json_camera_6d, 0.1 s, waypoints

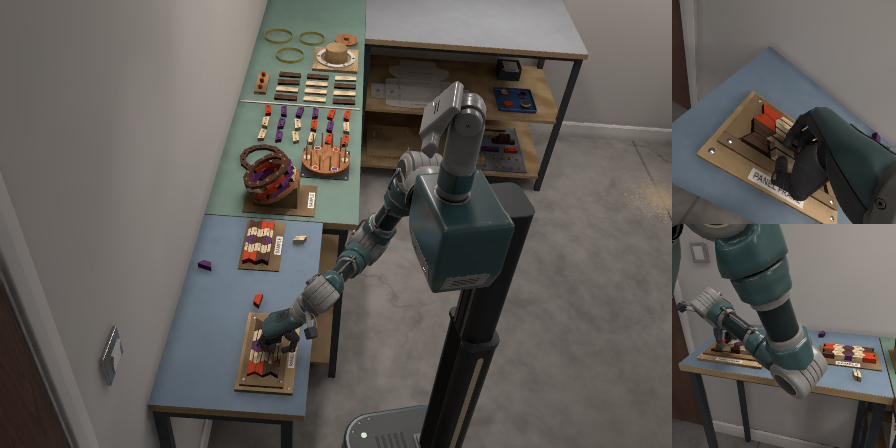R -149 329 1699, -4 79 62, -100 -4 -2, 7, tips 18 31 107, 18 61 108, 6 45 63, -10 42 56, -22 42 51. Base. Camera 1433, 5 -74 -67
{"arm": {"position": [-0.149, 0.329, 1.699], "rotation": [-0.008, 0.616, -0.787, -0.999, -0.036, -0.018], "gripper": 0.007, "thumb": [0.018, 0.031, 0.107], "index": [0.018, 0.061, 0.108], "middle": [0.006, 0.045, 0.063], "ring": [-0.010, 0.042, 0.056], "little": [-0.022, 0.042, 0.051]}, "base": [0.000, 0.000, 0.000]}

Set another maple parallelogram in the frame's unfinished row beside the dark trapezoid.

{"arm": {"position": [-0.152, 0.337, 1.699], "rotation": [-0.009, 0.615, -0.788, -0.999, -0.036, -0.017], "gripper": 0.000, "thumb": [0.018, 0.036, 0.103], "index": [0.020, 0.053, 0.104], "middle": [0.006, 0.044, 0.064], "ring": [-0.010, 0.042, 0.057], "little": [-0.021, 0.042, 0.051]}, "base": [0.000, 0.001, 0.000]}
